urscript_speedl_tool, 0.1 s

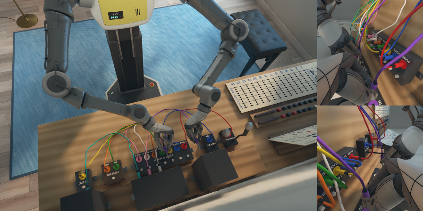R 70 909 247, 18 62 -76, 96 7 28, 4, tips 16 34 134, 18 59 136, 7 48 68, -11 47 60. L 218 906 291, 28 64 -72, 95 -7 31, 1, tips 16 -38 135, 17 -64 136, 7 -49 67, -11 -47 60. Base. Camera 1074, 3 88 47, 100 -4 0

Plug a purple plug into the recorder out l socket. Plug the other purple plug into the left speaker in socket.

speedl(in_tool([-0.013, 0.000, 0.031, 0.04, 0.01, 0.02]), a=5) # right
rq_move(255) # right
set_thumb([0.000, 0.000, 0.000]) # right
set_index([0.000, 0.000, 0.000]) # right
set_middle([0.000, 0.000, 0.000]) # right
set_ring([0.000, 0.000, 0.000]) # right
speedl(in_tool([-0.013, 0.000, 0.031, 0.02, 0.06, -0.01]), a=5) # left
rq_move(255) # left
set_thumb([0.000, 0.000, 0.000]) # left
set_index([0.000, 0.000, 0.000]) # left
set_middle([0.000, 0.000, 0.000]) # left
set_ring([0.000, 0.000, 0.000]) # left
set_base([0.000, 0.000, 0.00])
